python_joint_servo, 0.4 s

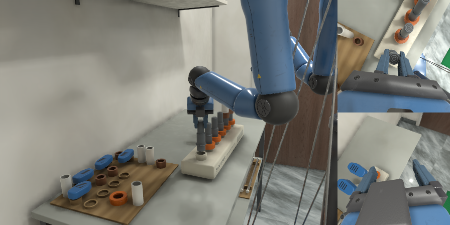R joints 24 -3 131 0 -83 0, 489 -398 370, 65 -29 -71, -40 -91 0, 94. L joints -6 -21 124 16 -81 145, 378 125 213, 34 -30 -89, -67 -74 0, 25. Torso joints 824. Base. Camera -384 793 542, 80 -54 -27, -57 -82 -5
right.servo_j([0.421, -0.059, 2.285, 0.003, -1.441, -0.004])
right.gripper.move(0.094)
left.servo_j([-0.103, -0.362, 2.162, 0.272, -1.417, 2.524])
left.gripper.move(0.025)
torso.move(0.824)
base.move(0.000, 0.000, 0.000)

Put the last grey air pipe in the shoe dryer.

left.servo_j([-0.103, -0.359, 2.139, 0.273, -1.398, 2.519])
left.gripper.move(0.017)
